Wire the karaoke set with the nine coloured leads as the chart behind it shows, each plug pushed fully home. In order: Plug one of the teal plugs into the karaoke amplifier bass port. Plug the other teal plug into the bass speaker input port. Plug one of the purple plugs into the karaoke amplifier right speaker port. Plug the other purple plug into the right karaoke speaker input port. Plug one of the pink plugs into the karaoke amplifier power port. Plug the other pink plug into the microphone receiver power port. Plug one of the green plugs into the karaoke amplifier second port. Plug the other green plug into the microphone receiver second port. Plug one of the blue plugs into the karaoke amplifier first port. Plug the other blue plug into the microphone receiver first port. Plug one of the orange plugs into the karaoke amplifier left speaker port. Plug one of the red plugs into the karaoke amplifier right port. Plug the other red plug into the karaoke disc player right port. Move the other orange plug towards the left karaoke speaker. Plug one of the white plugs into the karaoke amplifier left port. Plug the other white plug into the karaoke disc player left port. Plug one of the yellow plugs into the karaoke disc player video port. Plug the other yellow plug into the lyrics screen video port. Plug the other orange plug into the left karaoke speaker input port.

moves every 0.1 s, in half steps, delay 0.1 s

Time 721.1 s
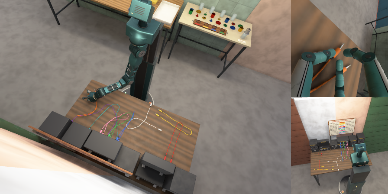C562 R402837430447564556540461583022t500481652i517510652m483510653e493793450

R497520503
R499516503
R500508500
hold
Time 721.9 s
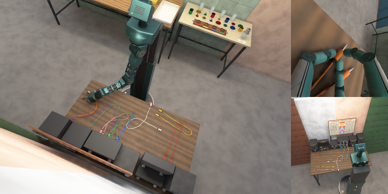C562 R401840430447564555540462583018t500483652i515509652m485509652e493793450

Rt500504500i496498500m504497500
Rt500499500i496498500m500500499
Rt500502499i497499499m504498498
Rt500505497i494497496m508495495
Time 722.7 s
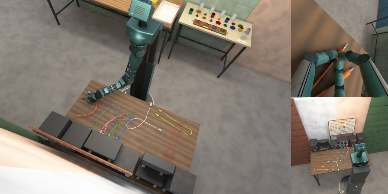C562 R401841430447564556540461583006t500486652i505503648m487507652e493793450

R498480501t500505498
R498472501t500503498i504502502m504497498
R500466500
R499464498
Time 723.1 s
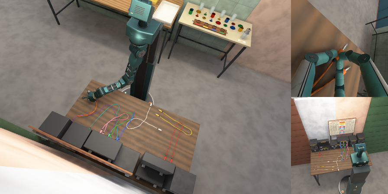C562 R401836430447564555540461583009t500485652i507504649m487508652e493793450

R499476498
hold
R500500500500500500500
hold
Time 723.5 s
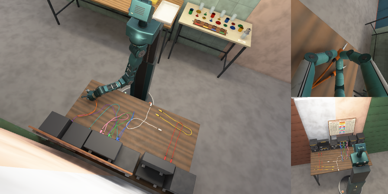C562 R401832430447564555540462583010t500485652i508505650m487508652e493793450

R503500501500502500500
R510498507500510500500
R518498512500520500500
R523498514500528500500
R527498517500532500500
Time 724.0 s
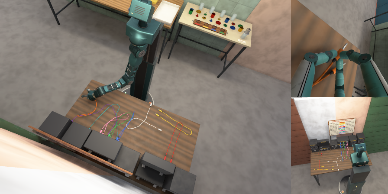C562 R404832432453564560548462579010t500485652i508505650m487508652e493793449

R530500518500534500500
R528504518500534500500
R524508516500530500500
R518512512500524500500
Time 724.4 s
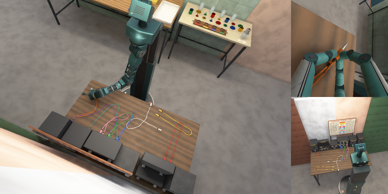C562 R410832436467564569564462566010t500485652i508505650m487508652e492793448

R512516508500516500500
R509518505500508500500
R505518502
R501516502t500503499m503497498
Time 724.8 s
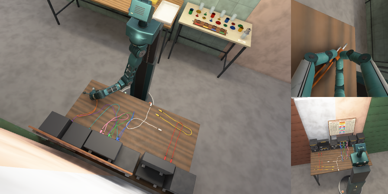C562 R413836438476565573573462557010t500485652i508505650m487508652e492792447

R500516500t500501500m501499500
R500516500t500499500m499500500
R499514503502500499500i501501500
R499510507
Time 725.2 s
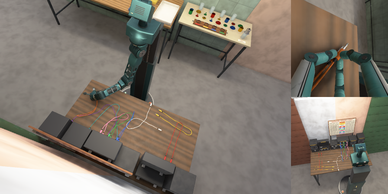C562 R413838438476564573573462557013t500484652i511506651m486508653e491792447

R499508507502502499500t500503499i498499500m505497498
R502506504t500506498i494497498m508495496
R503502501500500500500t500505498
R501496502i492496496
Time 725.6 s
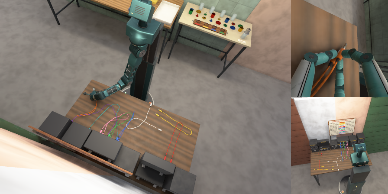C562 R413839438476563574573461556011t500486652i512507651m488507652e491792447

R501486502t500505498i492495496m508496496
R501478502i492495496
R500472500t500504498i494496497m506497497
R500470500
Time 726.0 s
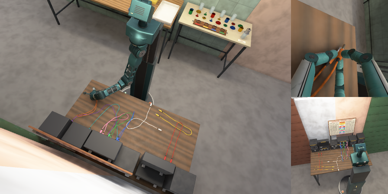C562 R413835439476563574573461556011t500486652i511507651m488507652e492792447

R500476500
R500488500
hold
hold
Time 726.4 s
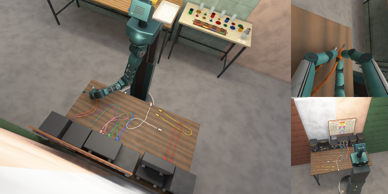C562 R413832439476563574573462557011t500486651i512507651m488507652e491792447

R499474498t500508496i488493494m511494494
R501444497501500502500t500513493i483490489m517491489
R502418495501500508500t500513493i482490488m518490489
R503402492503500512500t500514493i482489488m518490488
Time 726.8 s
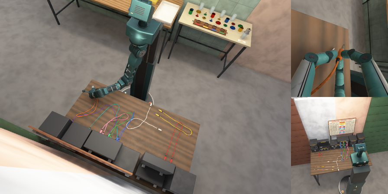C562 R413826438476563574573462557009t500487651i511506651m489507651e491792447

R503394488504502514500i481489488m519489488
R503390488506502515500t500515492i480488486m520489487
R505392487506502515500t500516491m521488486
R504394485505502517500i479487485
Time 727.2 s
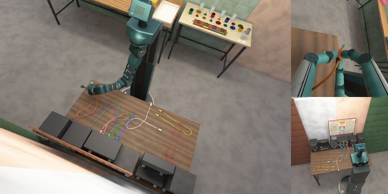C562 R414800436469558576577469555009t500487651i510506651m489506651e488790441

R506394484506502519500t500517491i478487484m523487485
R506392484508502518500t500518490i477486483m523487484
R506394484508502518500t500519489i476486482m524486483
R506394484509502520500i475485481m525486482
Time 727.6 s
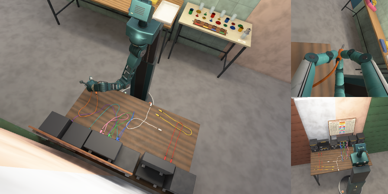C562 R415780433463551578581477554008t500487651i510506651m489506651e486788435

R506394484507500521500t500518490i477487483m523487484
R506392484507500521500t500520488i475485480m525486481
R505394482510502522500t500518490i478487483m523487484
R505394482510502522500t500515492i480488486m520489487
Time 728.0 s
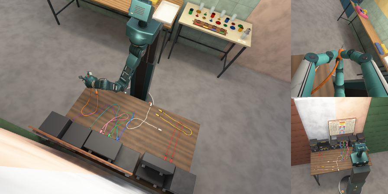C562 R416753429455540580584488553008t500487651i510506651m489506651e481780422

R505394482509502520500t500517490i479487484m522488485
R505394482509502520500t500513493i482489488m518490489
R506394484510500522500i482489488
R506394484510500522500i482489488
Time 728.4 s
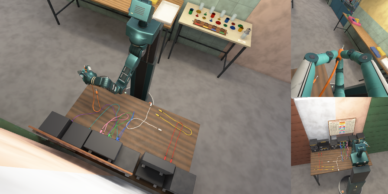C562 R417733426452529583586497551008t500487651i510506651m489506651e478773414

R505394482510502522500t500515492i481489486m519489487
R505394482511502519500t500514493i482489488m518490489
R505394482511500519500
R506394484509500520500
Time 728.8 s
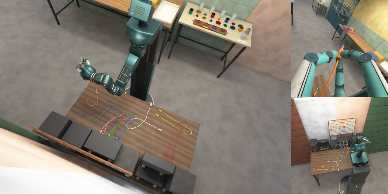C562 R419706422449514585586508551009t500487651i510506651m489506652e475760402

R506394484509500520500
R504394485511500519500
R504394485511500519500t500515492i481488486m519489487
R504394485510500518500t500514493i482489488m518490489
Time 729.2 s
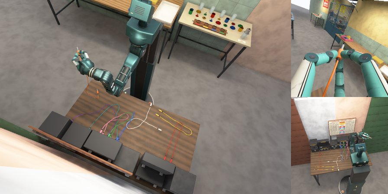C562 R420686419448502585584516551009t500487651i510506651m489506652e474750396

R505394487510502518500t500516491i480488485m520488486
R505394487509502516500t500515492i481488486m519489487
R503392488509500516500
R504392489508500514500t500514493i482489488m518490489
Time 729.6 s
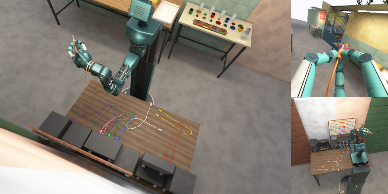C562 R421662416450490586583523551009t500487651i510506651m489506651e472736390

R503394492507500512500t500516491i480488485m520488486
R503392492507498512500t500514493i482489488m518490489
R501392493507498510500
R501394493506500508500t500516491i479488485m520488486
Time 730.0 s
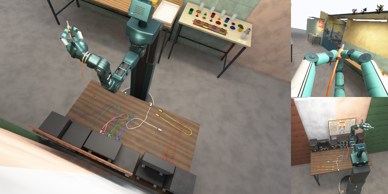C562 R421638414451481585580528553009t500487651i510506651m489506652e471719387

R503404497t500518489i477486482m523487483
R502420499503500503500t500520488i475485480m525485481
R500438500t500517490i477486482m522487484
R499456498501498502500t500513493i482489487m517490489
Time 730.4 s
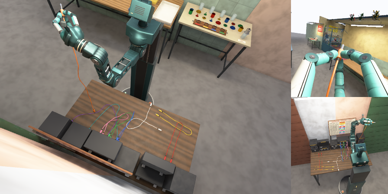C562 R422616413452477585579530553008t500487651i510506651m489506651e471697387

R499478498
hold
R500500500
hold
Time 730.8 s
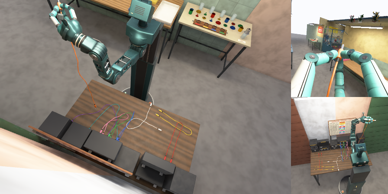C562 R422612413452476584579531554009t500487651i510506651m489506651e471695388

hold
hold
hold
B499500501
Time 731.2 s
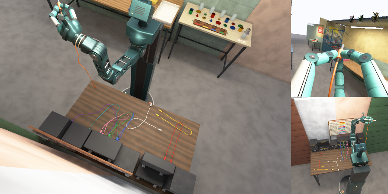C562 R422612413452476584579530554009t500487651i510506651m489506651e471695388

B497500506
B494500517
B489500529
R505498502 B485499540
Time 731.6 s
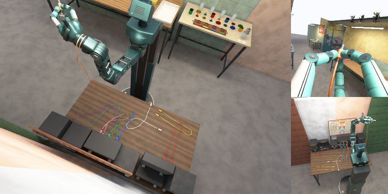C562 R424612411449476583577530556009t500487651i510506651m489506651e476695388

B481499549
R507498502 B477499558
B474499564
B473498571
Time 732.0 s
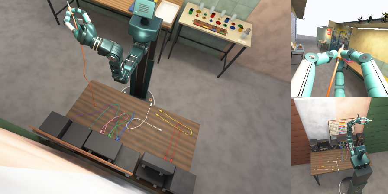C562 R437612406439476575569530566009t500487651i510506651m489506651e490695390

B471498576
B470498578
B469498578
B469498578
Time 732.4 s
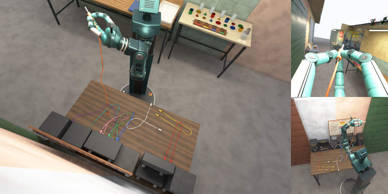C562 R460612402423476560552530579009t500487651i510506651m489506651e515695398

B470498576
B472498572
B475498566
B477498558
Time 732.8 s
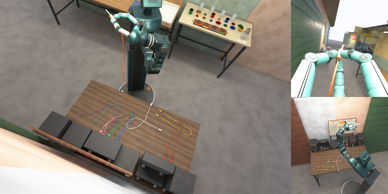C562 R483612403412476541533531589009t500487651i510506651m489506651e538695411

B480499550
B484499540
R496500499 B488499530
R497500497 B492499519
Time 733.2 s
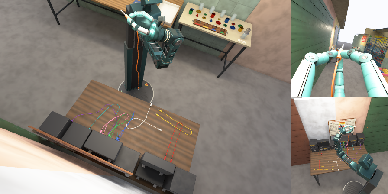C562 R499612407406476526518531593009t500487651i510506651m489506651e551695424

B497499508
R498502495 B505499502
B516499500
B528500502
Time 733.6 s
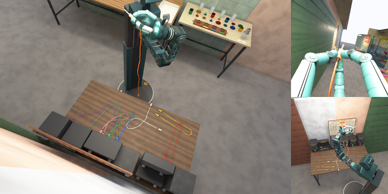C562 R501612408406476523515531594009t500487651i510506651m489506651e554695426

Ri482489487m517489490 B539500504
Ri482489487m517489490 B548500504
Ri482489487m517489489 B556500503
B561500503
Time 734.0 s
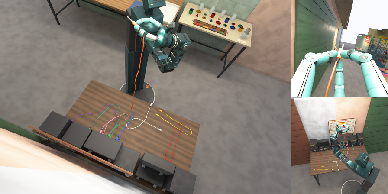C562 R507612394406476523515531594009t500487651i510506651m489507652e560695411

B564500502
Ri482489487m517489489 B566500501
Ri482489487m517489489 B565500501
Ri482489487m517489489 B561500501
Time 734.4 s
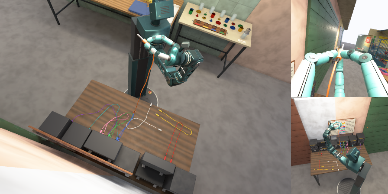C562 R519612368406476523515530594009t500487651i510506651m489507652e571695386

Ri482489487m517489489 B555500502
Ri482489487m517489489 B547500501
Ri482489487m517489489 B537500501
R495496511i482489487m517489489 B527500501
